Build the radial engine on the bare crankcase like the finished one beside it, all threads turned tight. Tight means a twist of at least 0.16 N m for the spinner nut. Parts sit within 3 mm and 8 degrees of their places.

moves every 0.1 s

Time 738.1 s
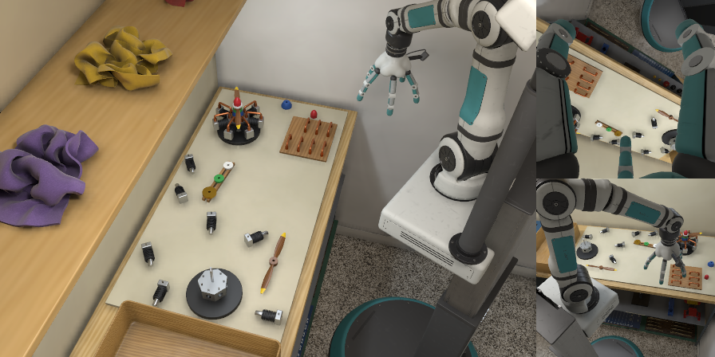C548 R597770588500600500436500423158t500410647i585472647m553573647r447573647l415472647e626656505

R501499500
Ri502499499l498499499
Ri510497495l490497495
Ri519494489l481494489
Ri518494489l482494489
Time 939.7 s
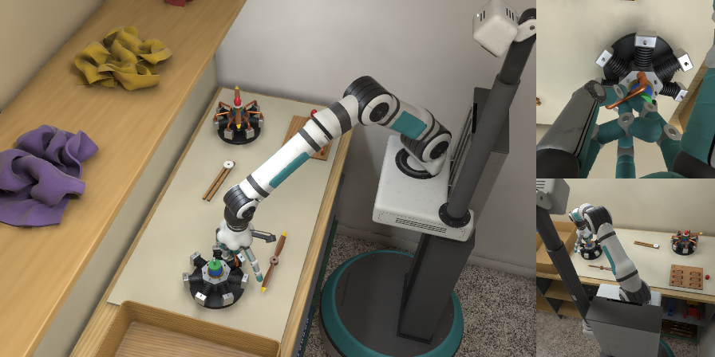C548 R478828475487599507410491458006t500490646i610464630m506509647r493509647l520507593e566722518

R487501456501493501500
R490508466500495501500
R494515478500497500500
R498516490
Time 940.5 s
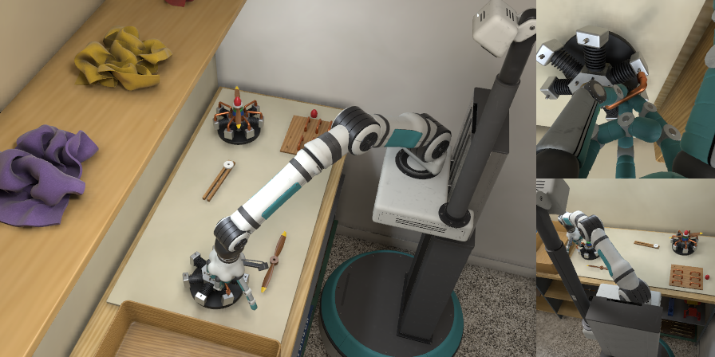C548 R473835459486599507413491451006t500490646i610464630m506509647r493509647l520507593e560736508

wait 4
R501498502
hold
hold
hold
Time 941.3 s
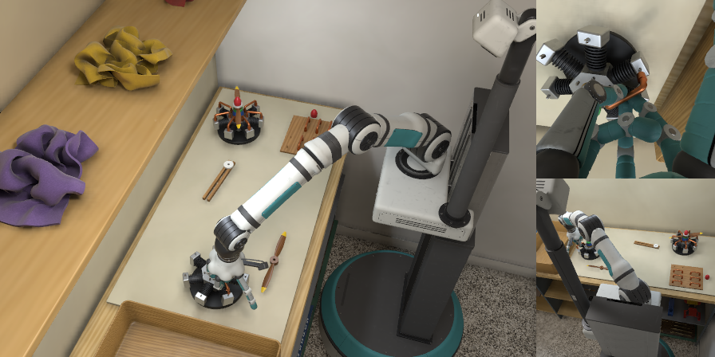C548 R473835459486599507413491451006t500490646i610464630m506509647r493509647l520507593e560736508

R502502501498499504500
R503504502497498507500
R504503502
R502503501499500502500
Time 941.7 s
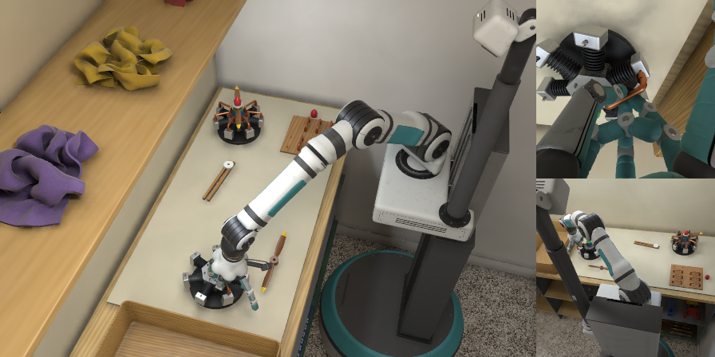C548 R473837459480598504415485450006t500490646i610464630m506509647r493509647l520507593e562732509

R501503501
R501502501
R501501502
R500500502
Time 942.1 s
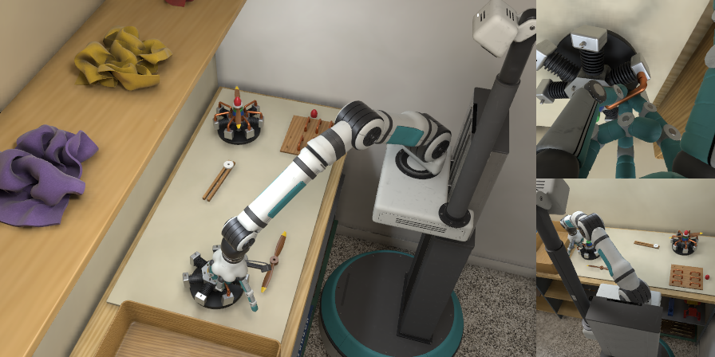C548 R473838459479598504415484450006t500490646i610464630m506509647r493509647l520507593e562732509

R500500502498500499500
R501500502497500498500
R501501502496500498500
R500501502495500498500
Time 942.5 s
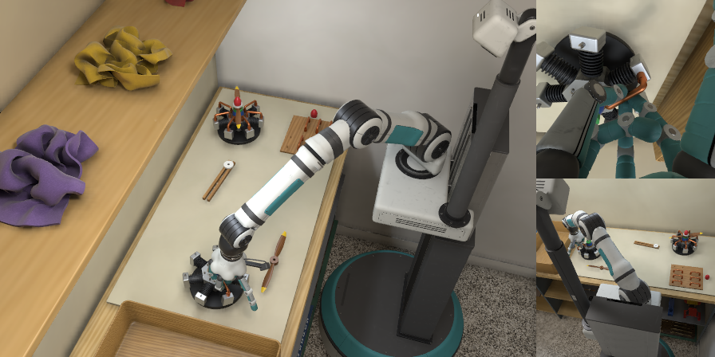C548 R473839460482598499415484451006t500490646i610464630m506509647r493509647l520507593e561733510

R500502503495500497500
R500502503495500498500
R501501502497500499500
hold
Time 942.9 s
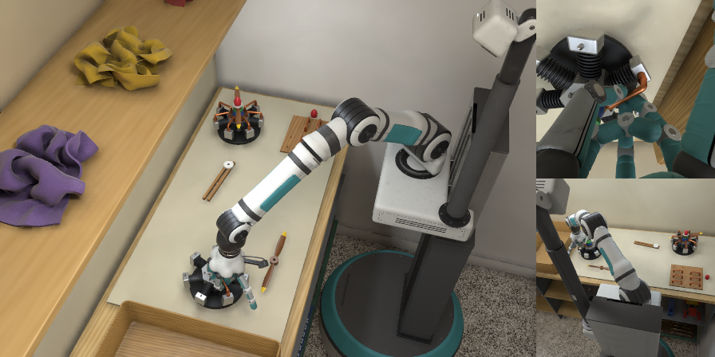C548 R472840460485599494414484451006t500490646i610464630m506509647r493509647l520507593e560733512

hold
hold
Rt500490500m504506501r496506501
Rt500490499
Rt500490498m504506500r496506500
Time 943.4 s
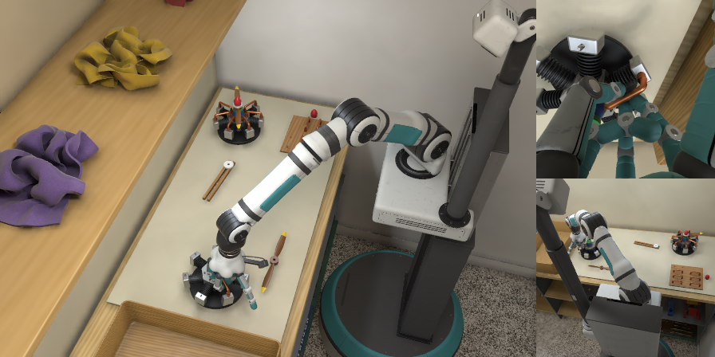C548 R472840460485599494414484451015t500483646i610464630m508512647r491512647l520507593e560733512

Rt500495500m503504500r497504500
Rt500500501m501501499r499501499
Rt500502502
Rt500503501
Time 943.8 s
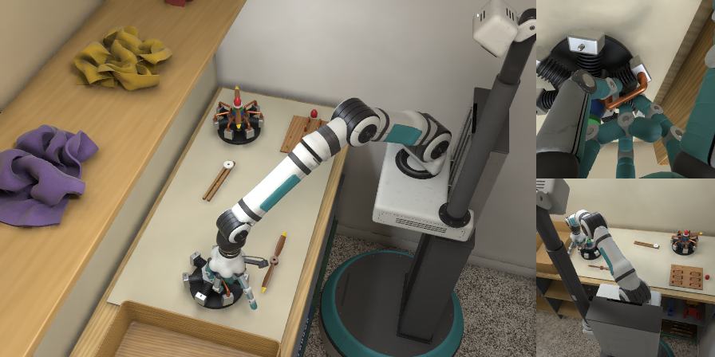C548 R472840460485599494414484451022t500480646i610464630m510515647r489515647l520507593e560733512

hold
hold
hold
R501492501
R502484502
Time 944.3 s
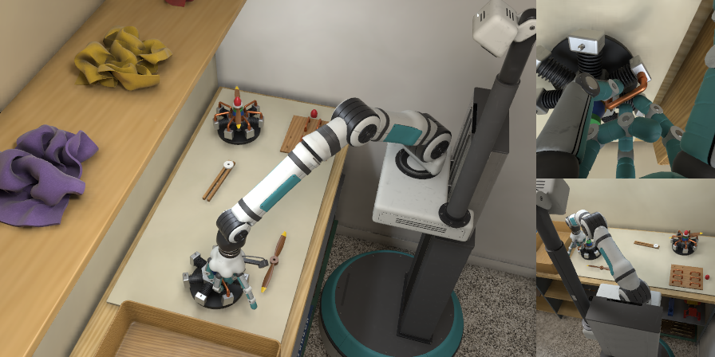C548 R472840460485599494414484451020t500482646i610464630m510515647r489515647l520507593e560732512

R504472508500501500500
R508464516500502499500
R513466531500504499500
R517476543499506499500
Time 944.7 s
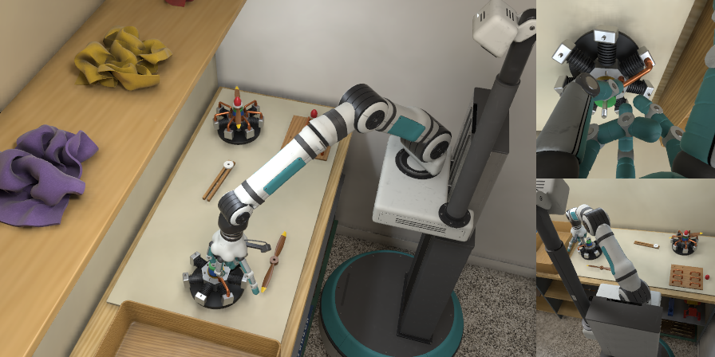C548 R475827468485599495412484454020t500482646i610464630m510515647r489515647l520507593e566723518

R521487552499507498500
R522494556500507498500
R523498557500508498500
R523499557500508497500
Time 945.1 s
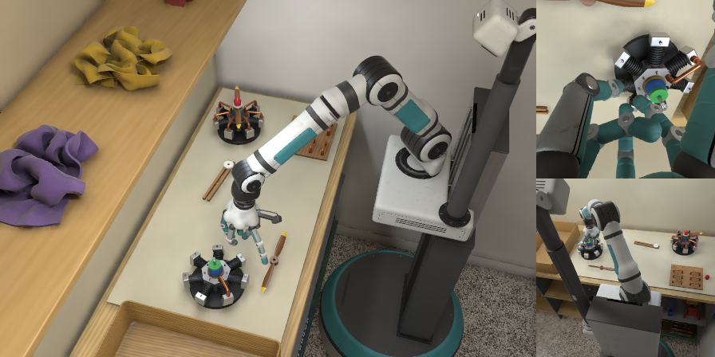C548 R484823491487599495408486464020t500482646i610464630m510515647r489515647l520507593e574711530

R523499558500508497500
R523499558500508498500
R523499557500508498500
R523499557501508498500
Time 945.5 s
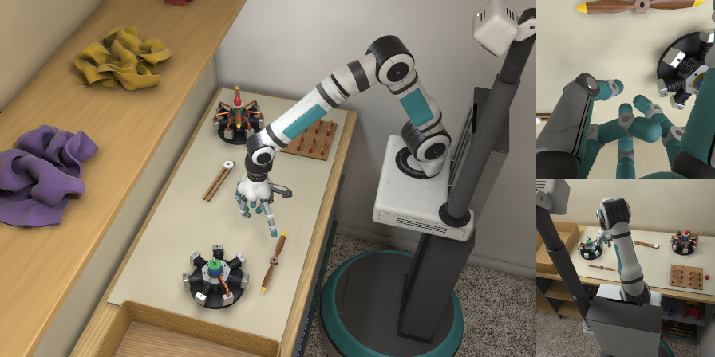C548 R493823516490599495404489476020t500482646i610464630m510515647r489515647l520507593e582704540

R523499557501508498500
R523499557500508498500
R523499558500508498500
R523499558501508498500
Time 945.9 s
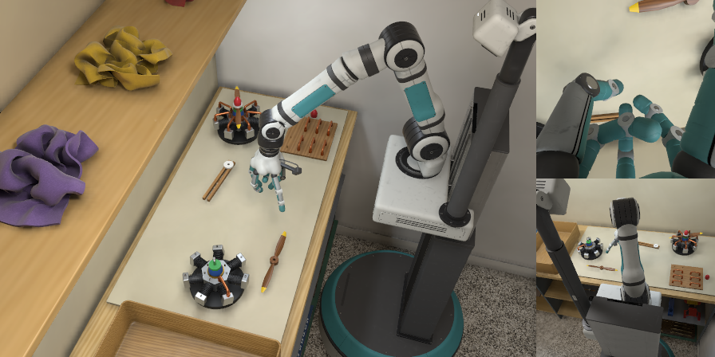C548 R503823541492600496401491488020t500482646i610464630m510515647r489515647l520507593e590700549

R523499557501508498500
R523499557501508498500
R523499558501508497500
R522499558501507498500
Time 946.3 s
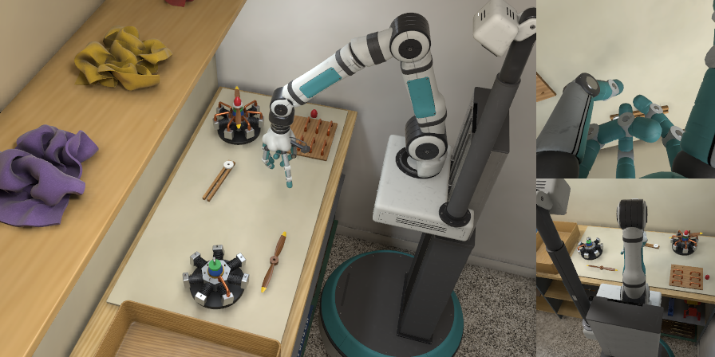C548 R512823566494600497400494500020t500482646i610464630m510515647r489515647l520507593e595698555

R522500558501507498500
R523500558501508498500
R523503558501508498500
R523508558501508498500
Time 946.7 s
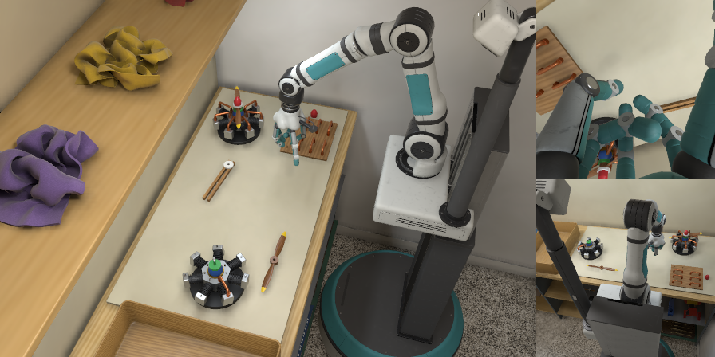C548 R521824591496600498401497511020t500482646i610464630m510515647r489515647l520507593e597698561

R522520558501508498500
R522531557502508498500
R520539554502507498500
R518540547501506499500
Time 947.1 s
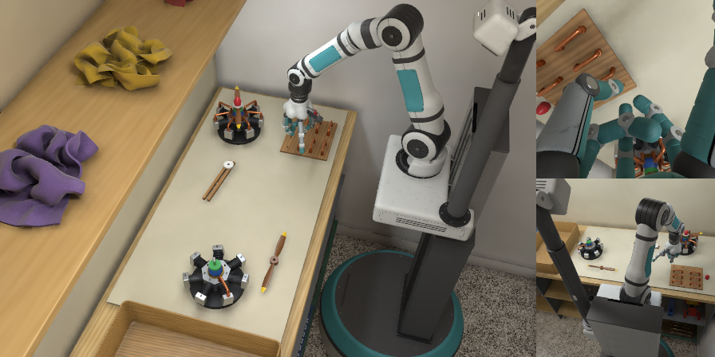C548 R531836615499600499403499522020t500482646i610464630m510515647r489515647l520507593e591703573

R513532534501505499500
R508520521
R503509510502501500500
hold
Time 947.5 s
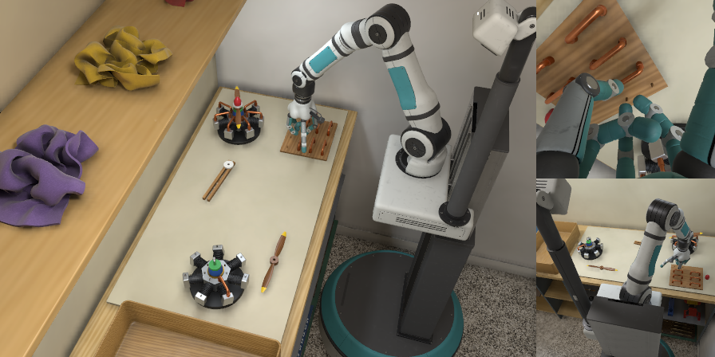C548 R534846626500600500404500527020t500482646i610464630m510515647r489515647l520507593e586708582

hold
hold
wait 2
R501500499
hold
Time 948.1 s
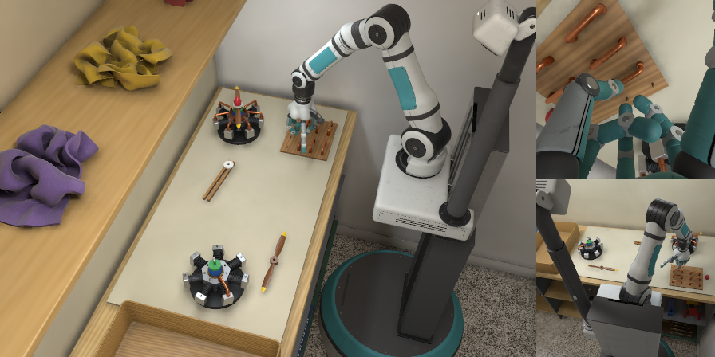C548 R534846626500600500404500527020t500482646i610464630m510515647r489515647l520507593e586708581

hold
hold
R501506500
R500512500
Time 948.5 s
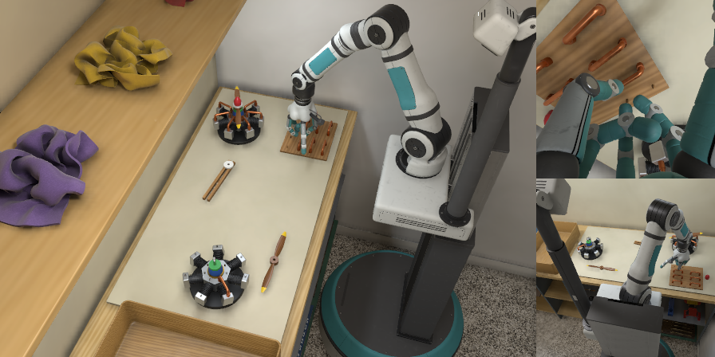C548 R534847626500600500404500527020t500482646i610464630m510515647r489515647l520507593e586708582

R500515500
R501515500
R502514499
R501510499
